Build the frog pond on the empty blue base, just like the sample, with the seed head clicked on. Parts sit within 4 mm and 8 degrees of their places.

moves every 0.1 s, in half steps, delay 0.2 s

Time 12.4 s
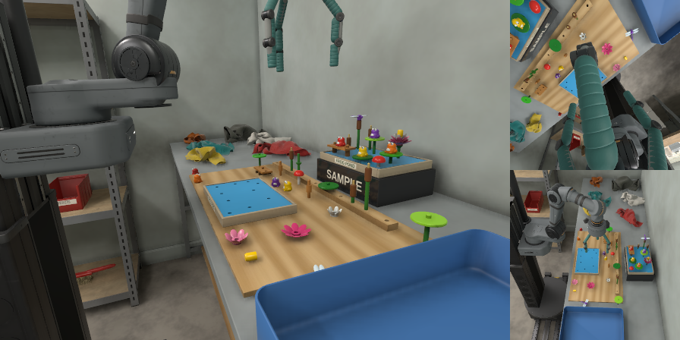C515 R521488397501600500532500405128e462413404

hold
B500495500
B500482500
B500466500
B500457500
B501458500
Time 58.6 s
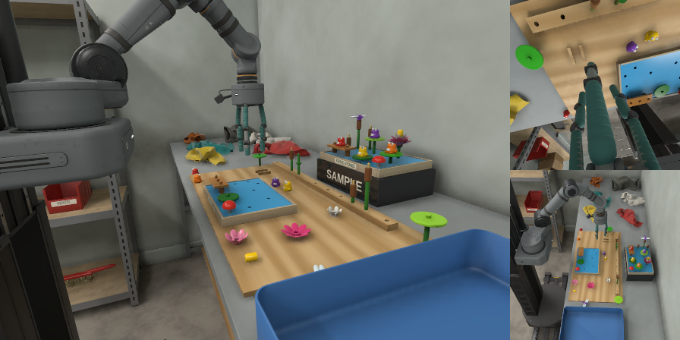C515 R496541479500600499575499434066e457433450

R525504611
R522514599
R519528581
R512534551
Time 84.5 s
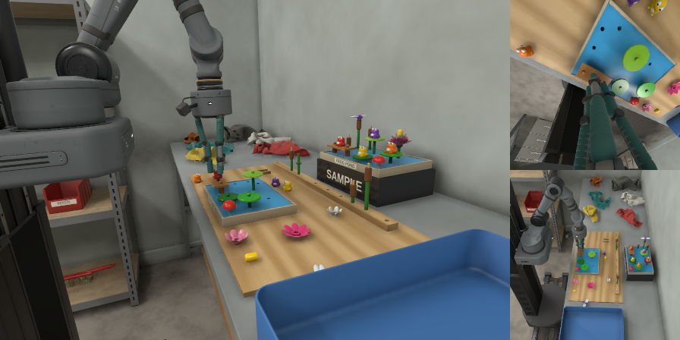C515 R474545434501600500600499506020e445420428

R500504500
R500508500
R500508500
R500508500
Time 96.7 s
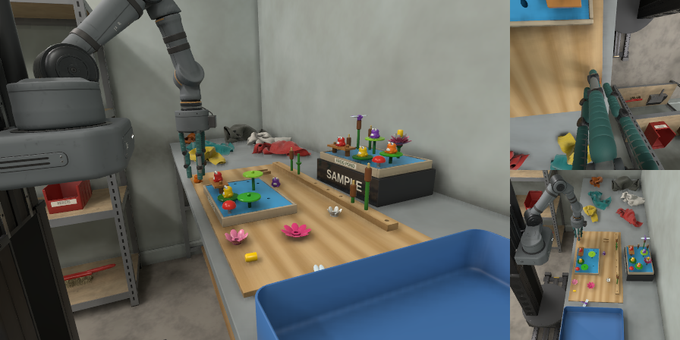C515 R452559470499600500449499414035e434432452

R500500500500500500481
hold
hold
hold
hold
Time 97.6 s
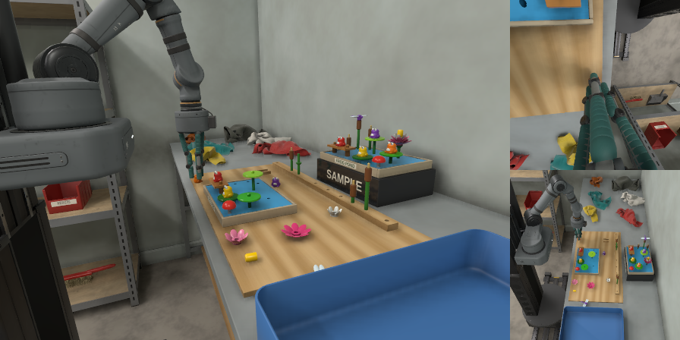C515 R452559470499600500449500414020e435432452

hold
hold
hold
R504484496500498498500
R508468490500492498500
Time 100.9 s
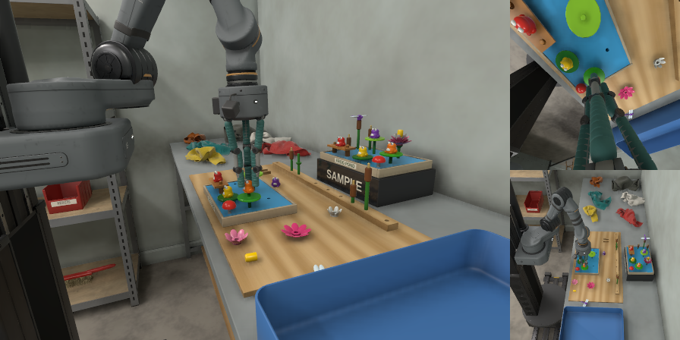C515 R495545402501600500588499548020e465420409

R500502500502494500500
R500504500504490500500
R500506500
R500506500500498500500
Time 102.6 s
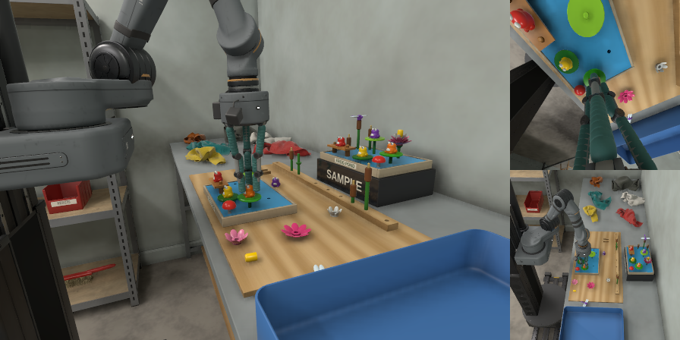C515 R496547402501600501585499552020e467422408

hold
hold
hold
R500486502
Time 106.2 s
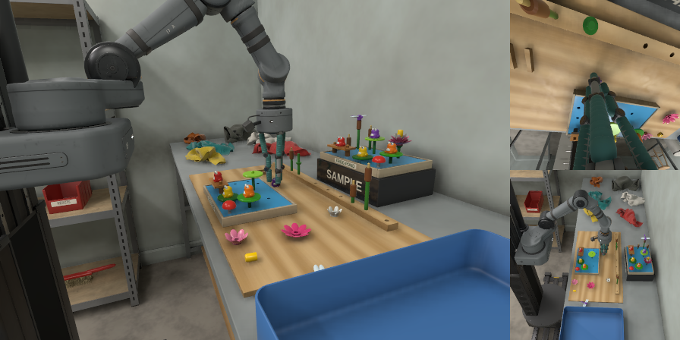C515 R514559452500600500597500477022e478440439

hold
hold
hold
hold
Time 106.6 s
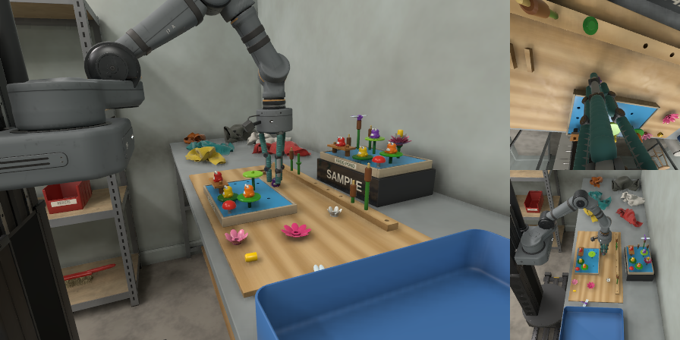C515 R514559452500600500597500477021e478440439

R500484498
R496466494500506498500
R483452479500528500500e463468482
R471444465500550500500
R466438457500560500500
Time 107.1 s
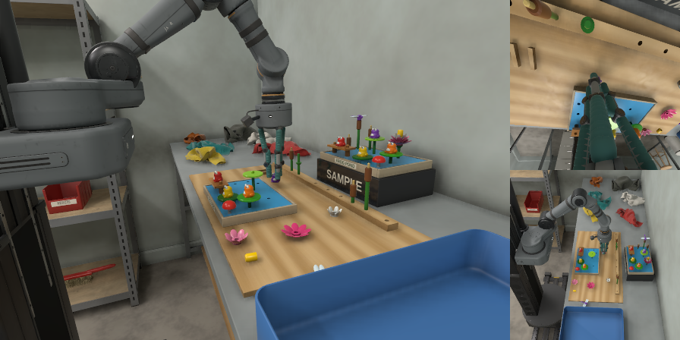C515 R513554451501600500596499473021e476438438

R464442452498564502500
R464454452498566502500
R464466454498566502500
R464476456498566502500
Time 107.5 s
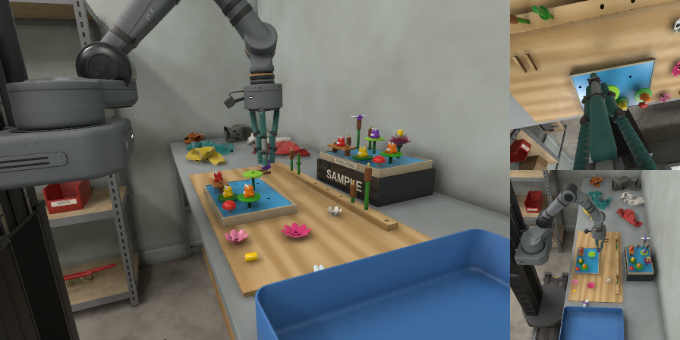C515 R506542441501600501574500433021e465428431

R468486459498562502500
R477504471500540502500
R489516486500518502500
R496514494
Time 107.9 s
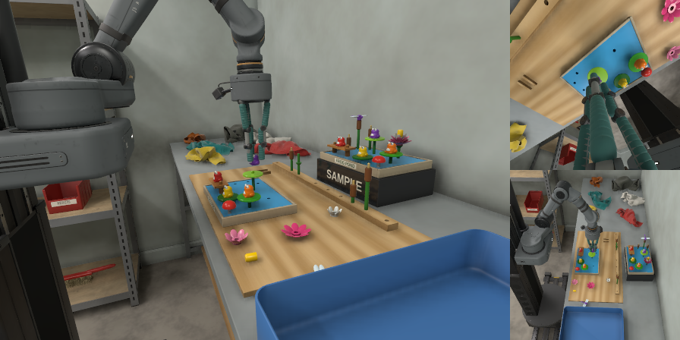C515 R499537432501600500537500407021e457422426

hold
R500500500
hold
hold
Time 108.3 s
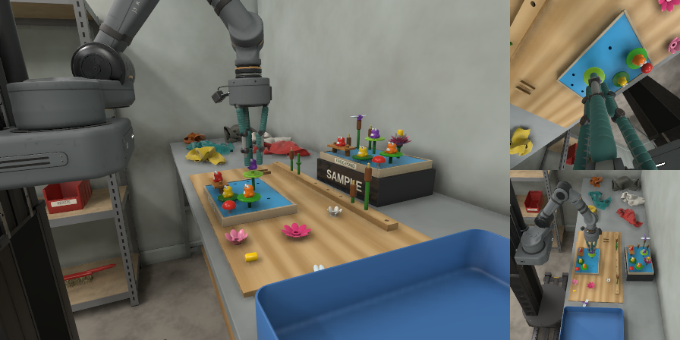C515 R497540431500600500532500405021e458423425

R502502502500496498500
R502504502500492498500
R500506502500494500500
R500508500
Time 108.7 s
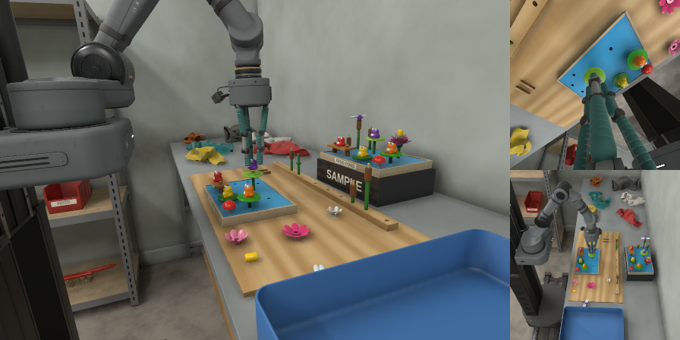C515 R498540431501600500534500406021e457423425

R500508500
R498508500
R500508500
R500508500
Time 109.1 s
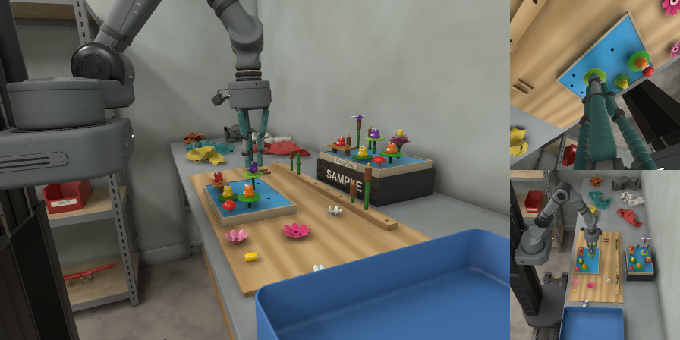C515 R498542431500600500536500407021e458424426

hold
hold
hold
R500500500500500500510
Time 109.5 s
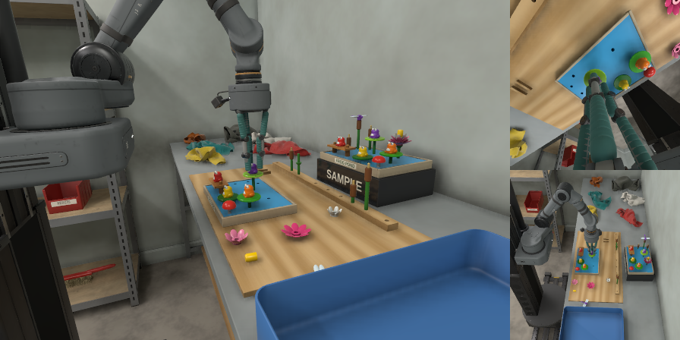C515 R498543431501600500536500407021e459424426

R500500500500500500508
hold
hold
hold
hold
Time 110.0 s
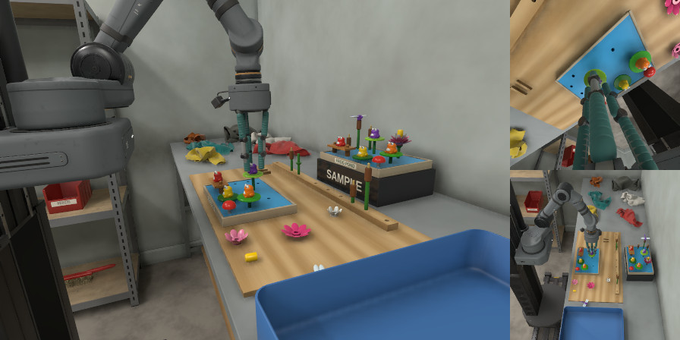C515 R498543431501600500536500407029e459424426

R502486500
R504472504500500500493
R521470521500498500500
R540478542500496500500
R560490560500496502500
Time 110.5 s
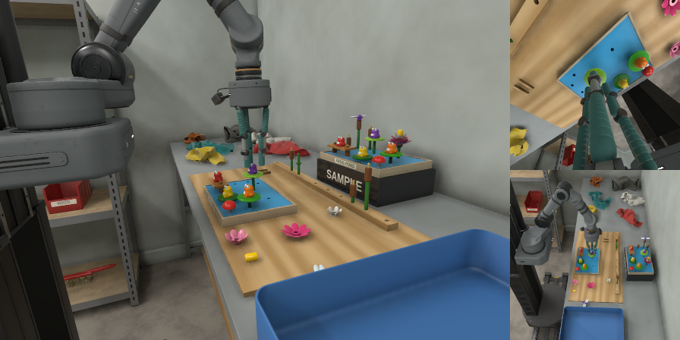C515 R498540431501600500536500407029e458423426

R571498571500496500500
R575502575500496500500
R573502575500496500500
R573502577502496498500e550548538
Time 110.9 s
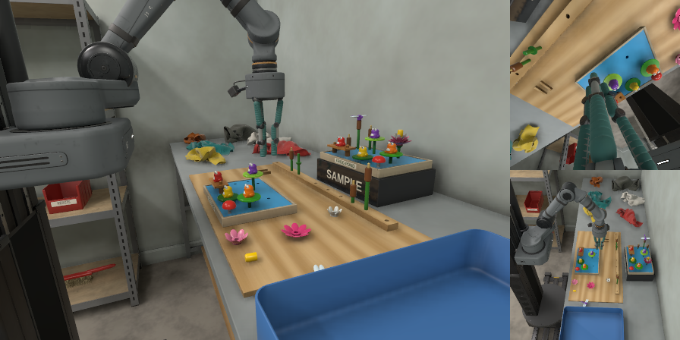C515 R510537443500600500539500408022e465427431

R573502575502496498500
R565504567502494498500
R556508554
R535516533
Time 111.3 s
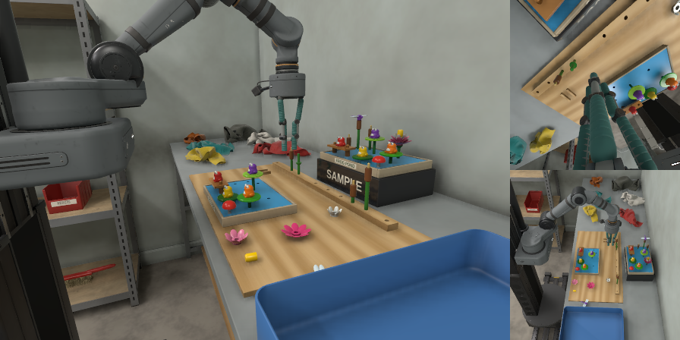C515 R525537460499600499542499409022e477437440

R515522517
R504516506504500496500
hold
hold
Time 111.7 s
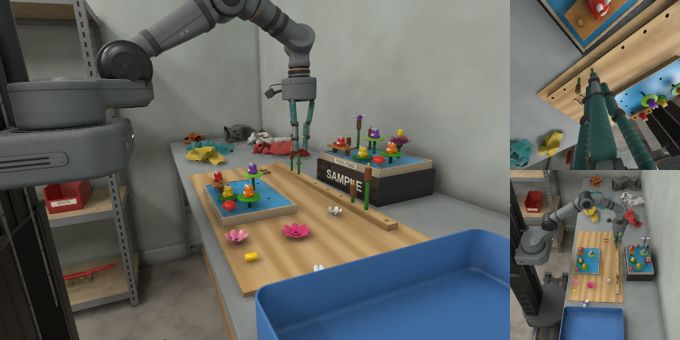C515 R533540468499600499543499410022e484444444

hold
R500516498
R500530498
R500536500
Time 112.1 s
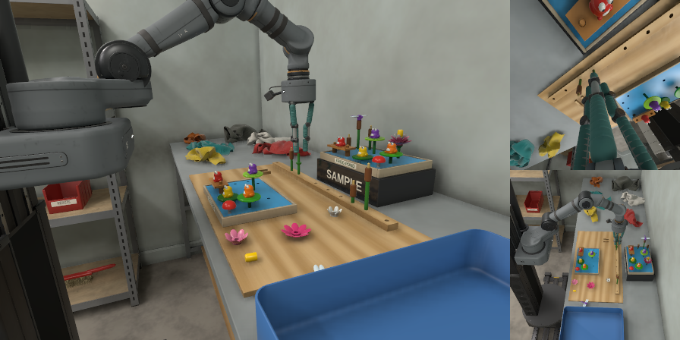C515 R533541468501600501543500410022e484444444

R500532500
R500520500500498500500
hold
hold
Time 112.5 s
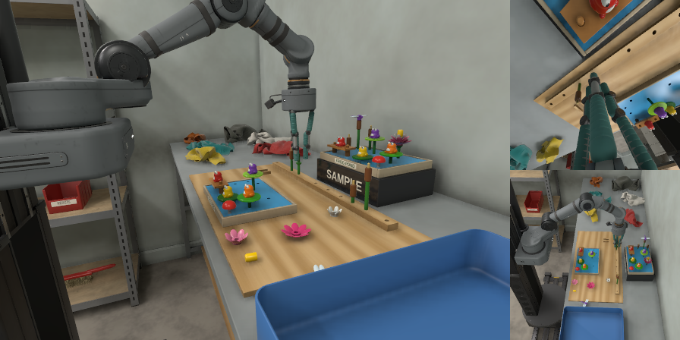C515 R534547468501600501543500410022e485447445

R500498500500500500484
hold
hold
hold
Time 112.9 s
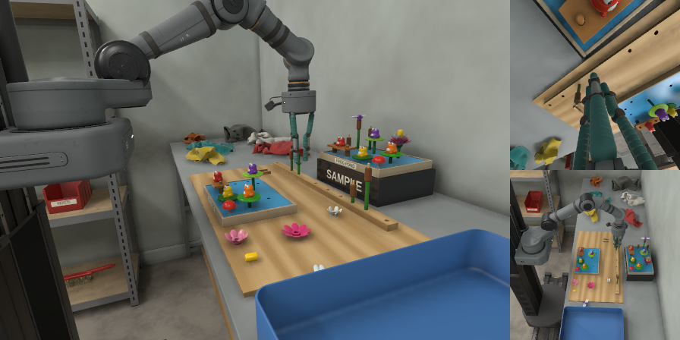C515 R533548468501600500544500410020e486448445

hold
hold
hold
R500500500500500500497
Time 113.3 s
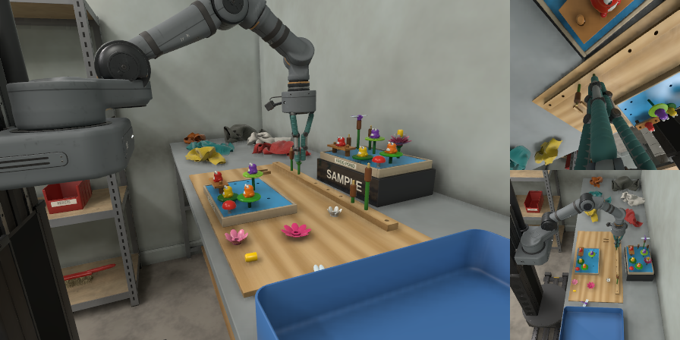C515 R534548468501600500544500410008e486448445

hold
hold
hold
hold
R500486500
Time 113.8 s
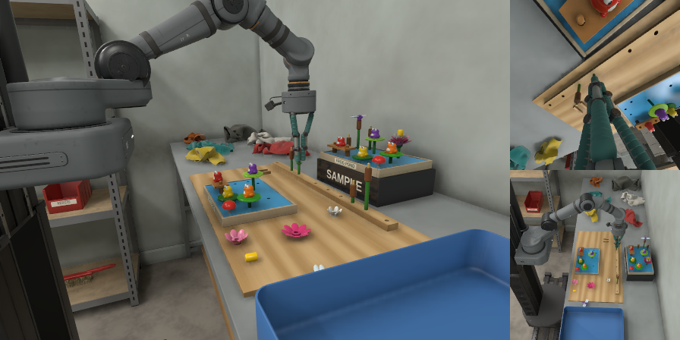C515 R534548468501600500544500410007e486448445

R498472496
R489466480
R480468457498500502500
R467476435500498502500
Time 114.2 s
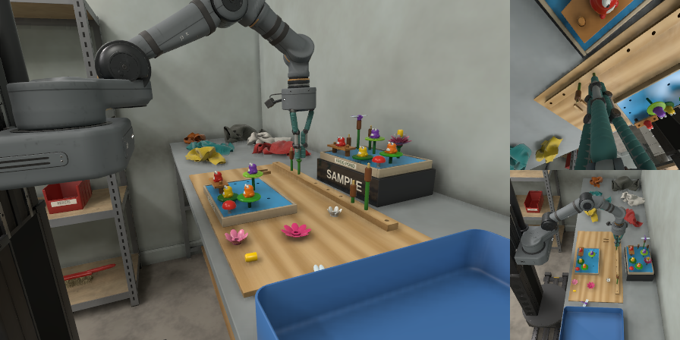C515 R533545468501600501544500410007e485446444

R457486416
R454490408500498502500
R454492408498496502500
R454494408e464470456
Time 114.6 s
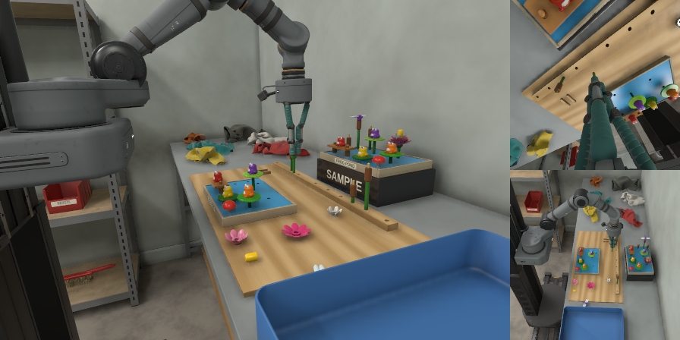C515 R527540454501600501545501411007e479436437

R454496408498498502500
R454496408498498502500
R456498408498496502500
R461500418
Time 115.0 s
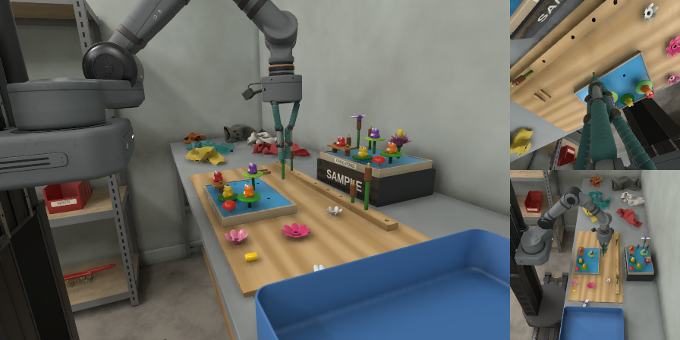C515 R517539434501600501547501412007e470429426

R467504435498498502500
R480514459
R493522482
R498518496
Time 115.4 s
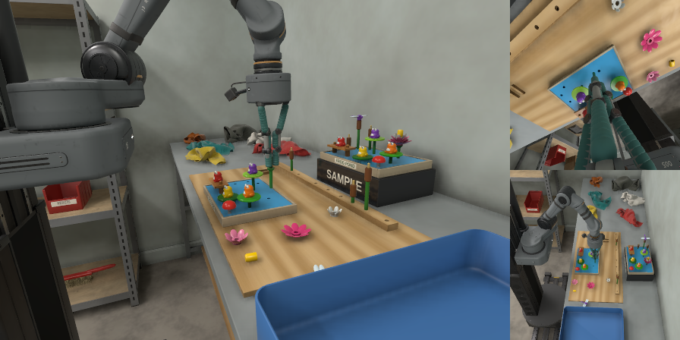C515 R508539417501600501549500413007e465424418

R500506500
hold
hold
hold
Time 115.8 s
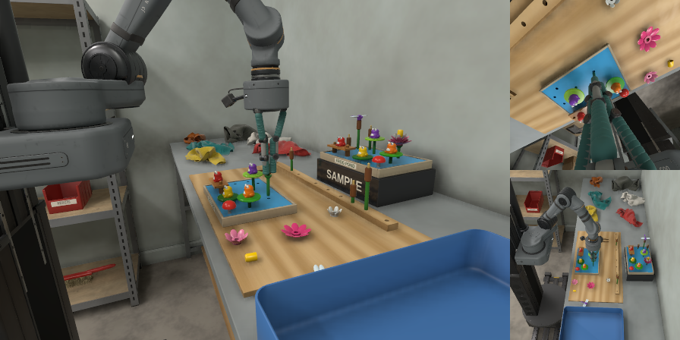C515 R507542415500600500549500413007e467425417

R500502500500500498500
R500502498500500496500
R500504498
R500508500
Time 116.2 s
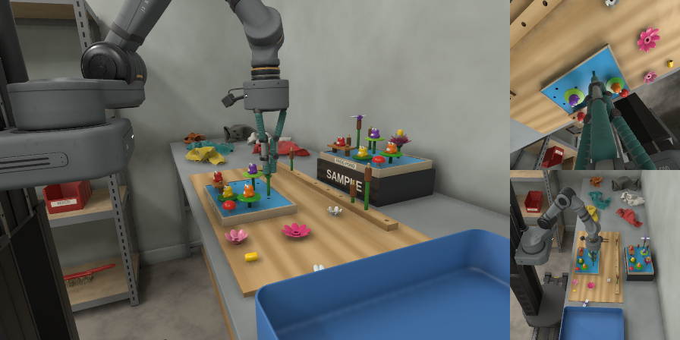C515 R507542415500600500549500413007e467425417

R500510500
R500510500
R500510500
R500510500
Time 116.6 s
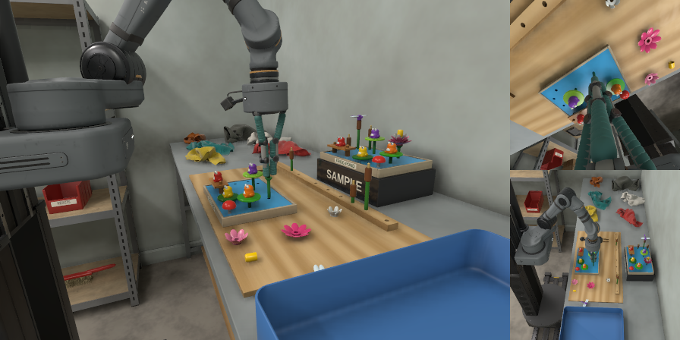C515 R507543414502600500549499413007e467425417

R500508500
R500508500
R500510500
R500508500
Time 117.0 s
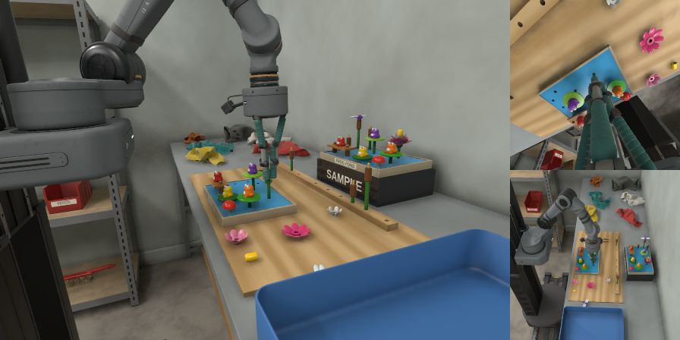C515 R507545414502600500549499413007e468426417

R500504500
hold
hold
hold
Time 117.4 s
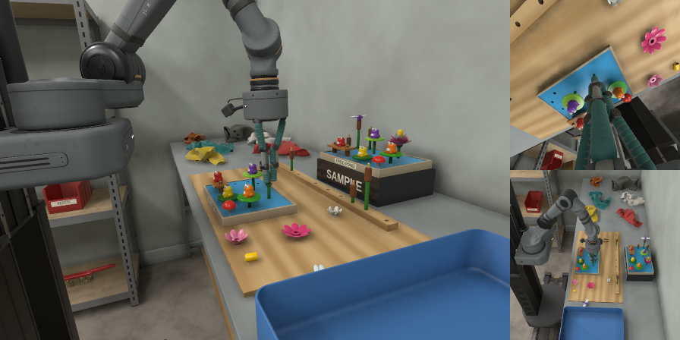C515 R507547414502600500549499413007e469427417

R500500500500500500509
hold
hold
hold
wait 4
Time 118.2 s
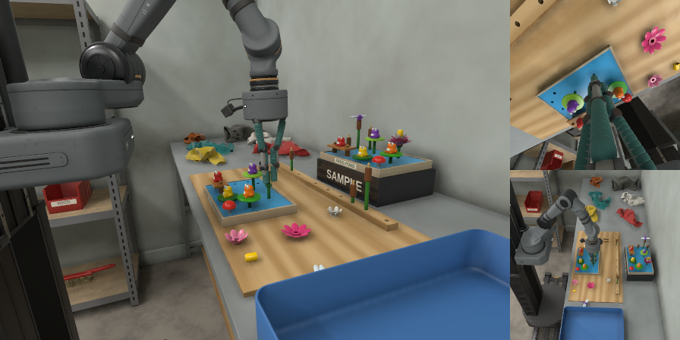C515 R507547414502600500549499413014e469427417

hold
hold
hold
R500484500
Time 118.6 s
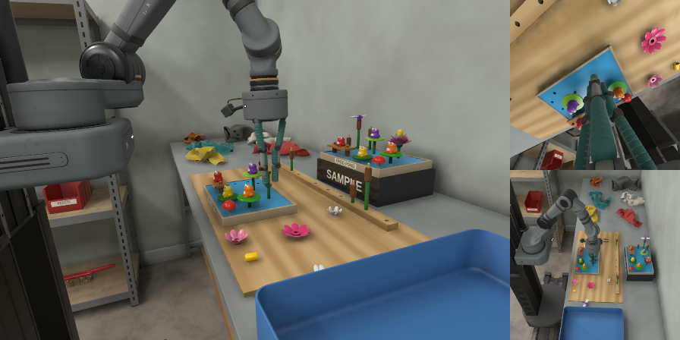C515 R507547414502600500549499413016e469427417

R500466496500500502540
R505454482500500502540
R512452462500500502540
R523466433500502502540
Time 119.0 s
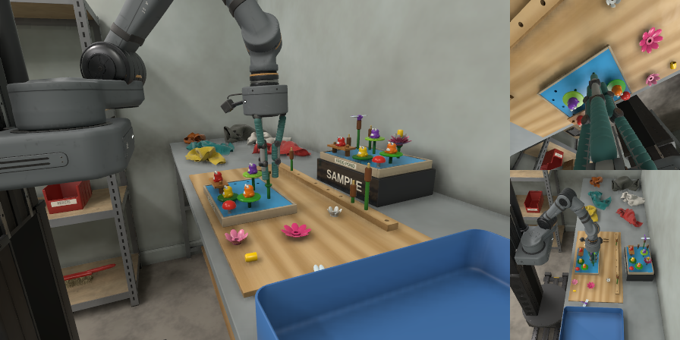C515 R507543414501600500549499413016e467425416

R530482407500502502539
R534500393
R534514395500502500500e540522442
R528542411
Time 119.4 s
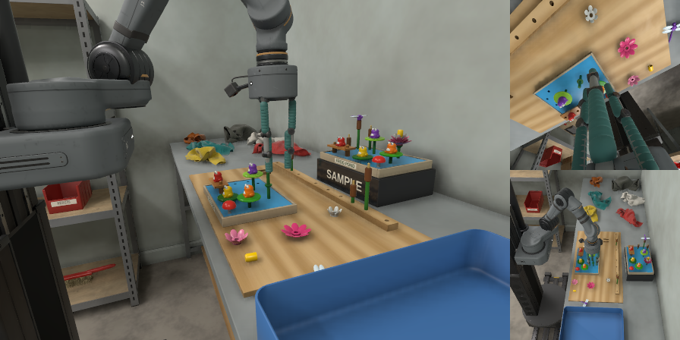C515 R511536401500600500548500412045e468423409

R521568429
R516578449
R511574466500502498500
R507556484498502496500
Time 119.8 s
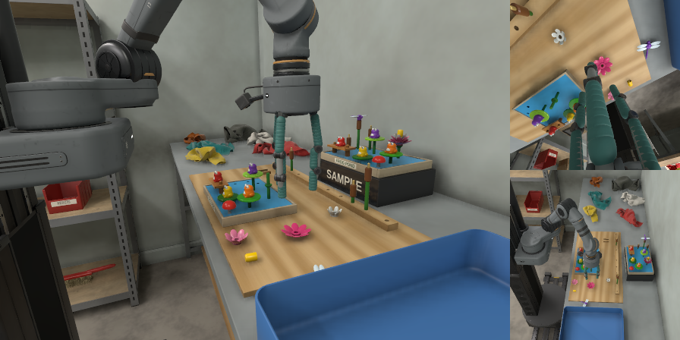C515 R517544381500600500547501412066e479429397

R502540494494500496500
R500520500
R500506502
hold
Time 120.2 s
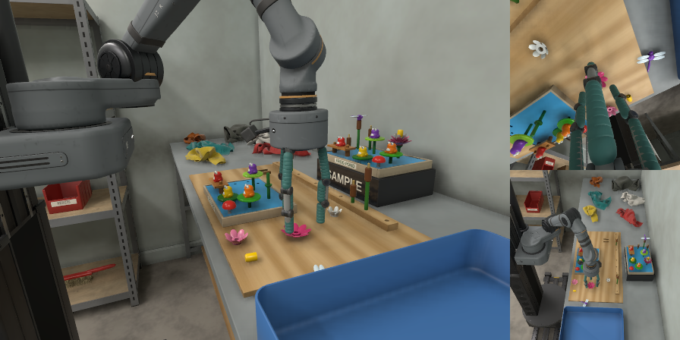C515 R519557376501600499546499411066e485437392

R500500500
R500502500
R500508498
R500514498502500500500
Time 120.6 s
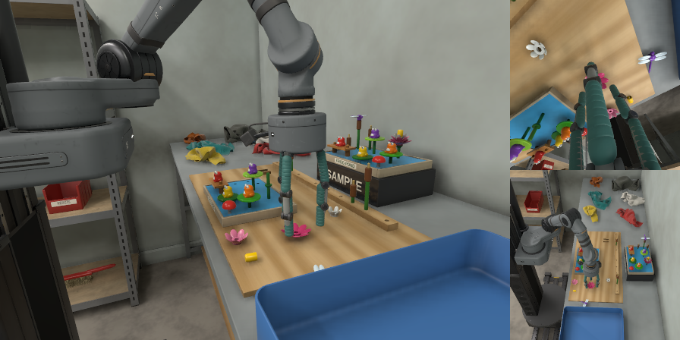C515 R519558376501600498547498412066e485437392

R500516498
R502514498
R500510500
R500504500
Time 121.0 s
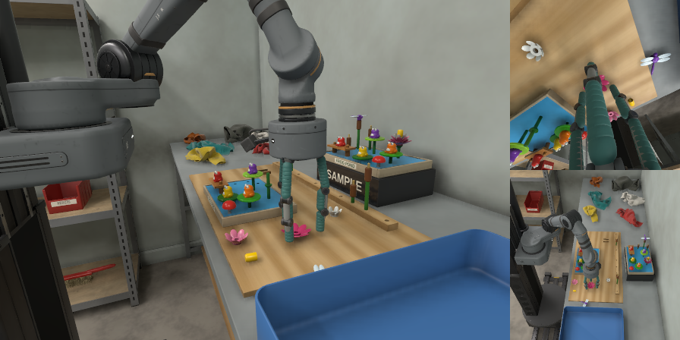C515 R519561375501600499547499412066e486439391

hold
R500498500500500500480
hold
hold
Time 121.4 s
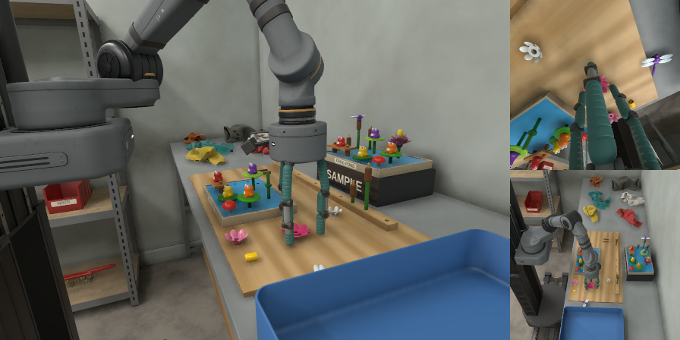C515 R519561375501600499547499412066e487440391

hold
hold
hold
R500500500500500500495
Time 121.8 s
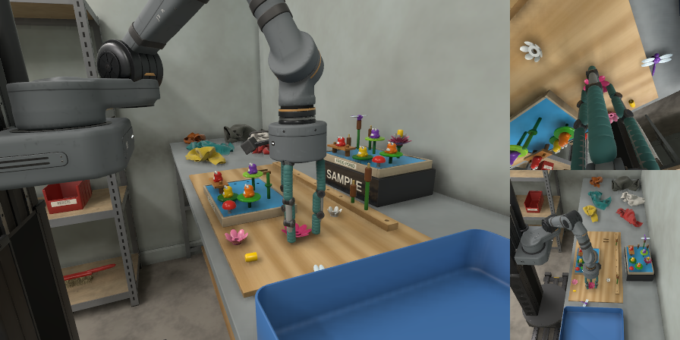C515 R519561375501600499547499412050e487440391

hold
hold
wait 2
R500484504502500502500
R498466512502498502500
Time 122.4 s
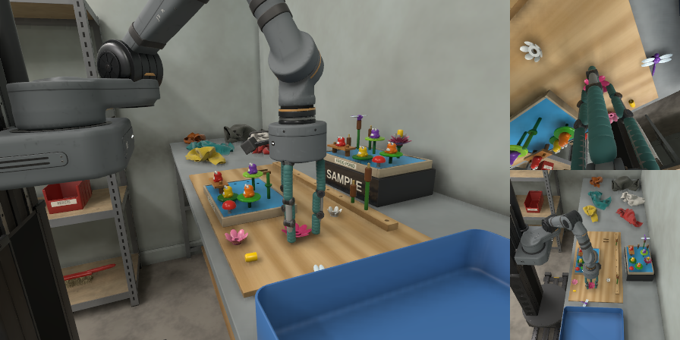C515 R519561375501600499547499412049e487440391

R491452532502492502500
R484444555500484500500
R479436575500480500500
R474434587500478502500
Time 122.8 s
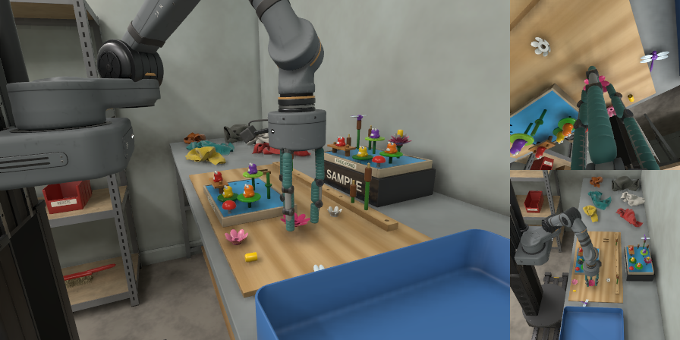C515 R518555379500600500549500413049e484435393

R474442593500474502500
R474454597500472502500
R474466593502474502500
R477480581502478502500
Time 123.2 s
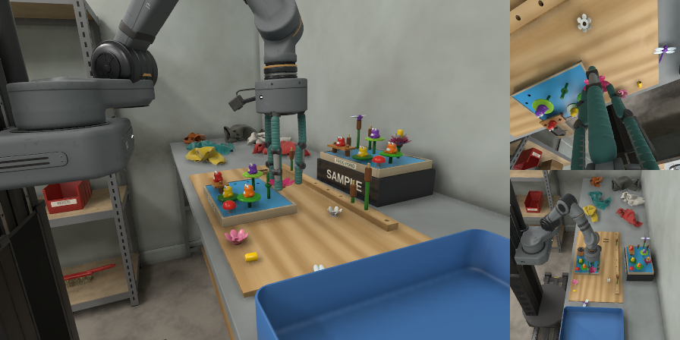C515 R513541397501600500563499422049e472425407

R486502553502486500500
R493518526500492500500
R498516508
Re500508502
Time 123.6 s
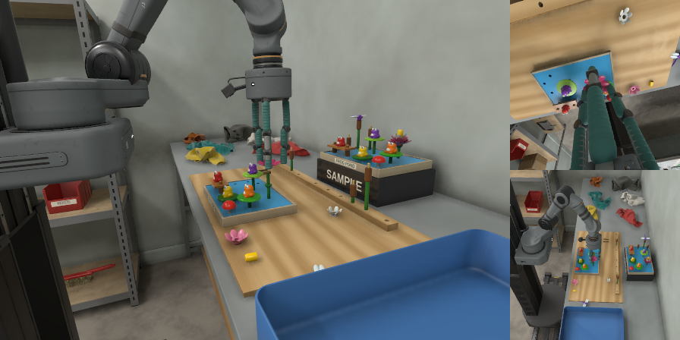C515 R508537414500600500575499433049e466422416

hold
hold
hold
R500502500
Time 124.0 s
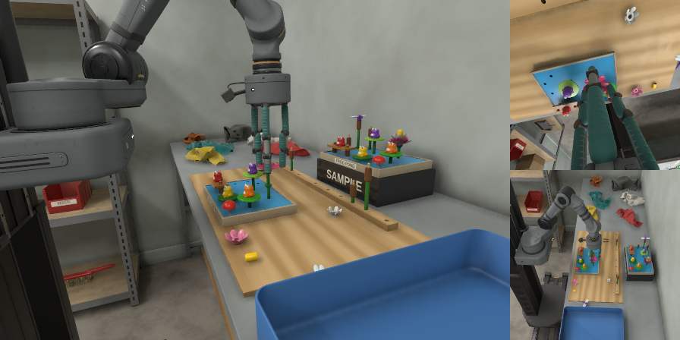C515 R508539415500600500576500435049e466424417

R500504500500498500500
R500506500
R500510500
R500510500
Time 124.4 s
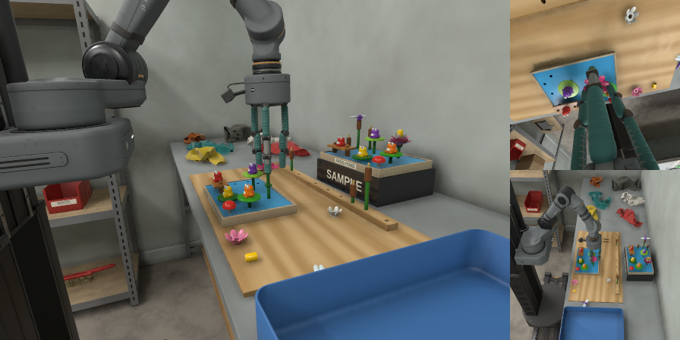C515 R508539415500600500576500435049e466424417

R500510500
R500510500
R500510500
R500510500
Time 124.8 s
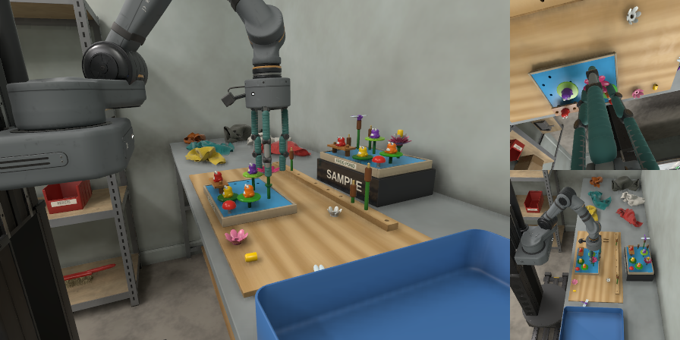C515 R508541415500600500576500435049e467425417

R500510500
R500510500
R500510500
R500510500
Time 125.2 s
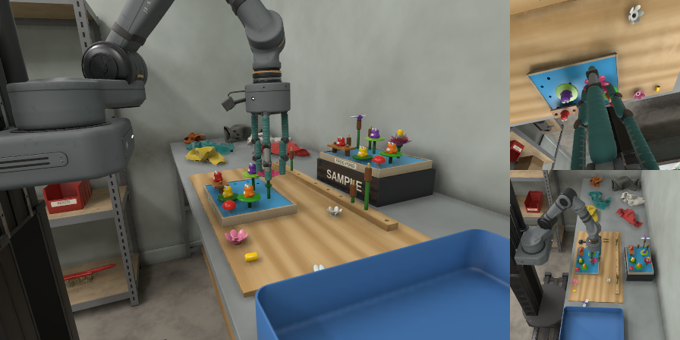C515 R508544415500600500576500435049e469426417

R500512500
R500512500
R500510500
hold
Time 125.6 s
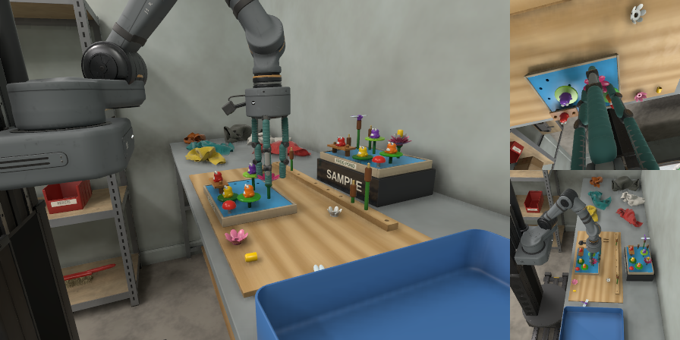C515 R508546415500600500576500435049e470427417

hold
hold
R500500500500500500510
hold
hold
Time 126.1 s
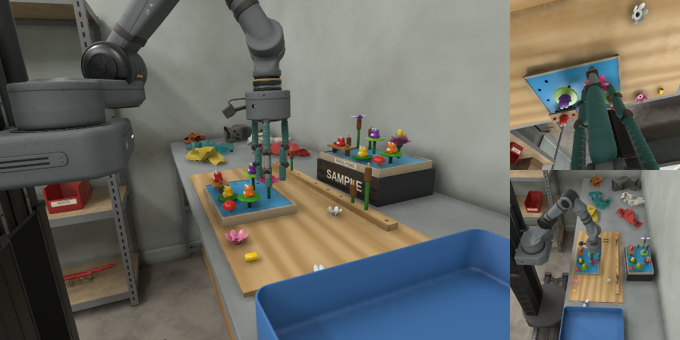C515 R508547415500600500576500435049e471428417

hold
hold
hold
hold
